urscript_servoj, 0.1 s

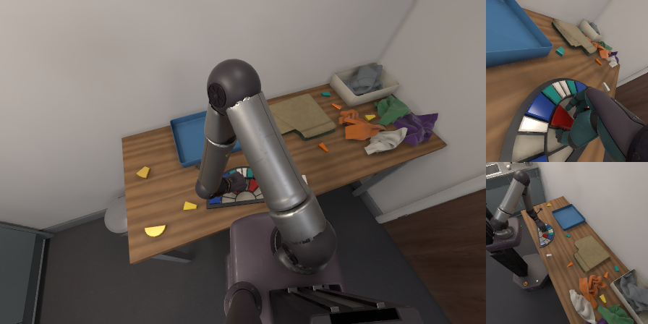R joints -31 53 23 124 101 -56 -3, 329 162 25, 1 -1 -100, 58 -81 1, 28, tips 15 17 124, 15 76 125, 6 43 74, -10 40 63, -21 39 57. Torso joints 755. Base. Camera 8 151 803, 49 -4 -87, -7 -100 0
servoj([-0.5401, 0.9196, 0.4010, 2.1580, 1.7587, -0.9829, -0.0554])
rq_move(182)
set_thumb([0.015, 0.017, 0.124])
set_index([0.015, 0.076, 0.125])
set_middle([0.006, 0.043, 0.074])
set_ring([-0.010, 0.040, 0.063])
set_little([-0.021, 0.039, 0.057])
set_torso([0.755])
set_base([0.000, 0.000, 0.0000])

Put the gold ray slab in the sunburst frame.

servoj([-0.5391, 0.9151, 0.4029, 2.1601, 1.7618, -0.9839, -0.0581])
rq_move(181)
set_middle([0.006, 0.043, 0.075])
set_ring([-0.010, 0.040, 0.065])
set_little([-0.021, 0.039, 0.059])
